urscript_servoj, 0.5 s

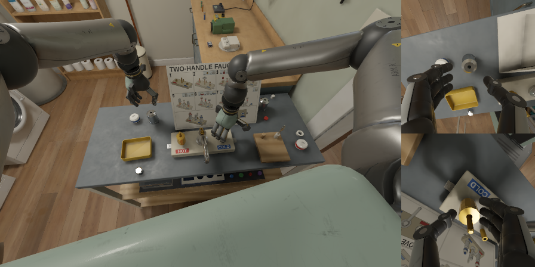R joints 96 46 -114 115 -69 -1 33, 449 -221 81, -4 4 -100, -56 83 6, 44, tips 0 -32 145, 23 29 146, 0 30 147, -23 29 147. L joints 104 1 -131 56 -61 33 -147, 672 82 141, 1 0 -100, -44 -90 0, 58, tips 0 39 145, 23 -37 146, 0 -37 147, -23 -37 146. Torso joints 759. Base. Head -16 58. Camera 123 -20 671, 51 -14 -85, -27 -96 0
servoj([1.6765, 0.8114, -1.9843, 2.0037, -1.2066, -0.0261, 0.5731]) # right
rq_move(166) # right
set_thumb([0.000, -0.032, 0.145]) # right
set_index([0.023, 0.029, 0.146]) # right
set_middle([0.000, 0.030, 0.147]) # right
set_ring([-0.023, 0.029, 0.147]) # right
servoj([1.8084, 0.0215, -2.2892, 0.9766, -1.0643, 0.5730, -2.5739]) # left
rq_move(137) # left
set_thumb([0.000, 0.039, 0.145]) # left
set_index([0.023, -0.037, 0.146]) # left
set_middle([0.000, -0.037, 0.147]) # left
set_ring([-0.023, -0.037, 0.146]) # left
set_torso([0.759])
set_base([0.000, 0.000, 0.0000])
set_head([-0.2784, 1.0124])

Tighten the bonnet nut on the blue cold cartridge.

servoj([1.7631, 0.7133, -2.1049, 1.9802, -1.1723, 0.0267, -0.5398]) # right
rq_move(170) # right
set_thumb([0.000, -0.031, 0.145]) # right
set_middle([0.000, 0.028, 0.147]) # right
set_ring([-0.023, 0.028, 0.147]) # right
servoj([1.8098, 0.0225, -2.2886, 0.9777, -1.0646, 0.5733, -2.5740]) # left
set_base([0.000, 0.000, 0.0003])
set_head([-0.2763, 1.0115])
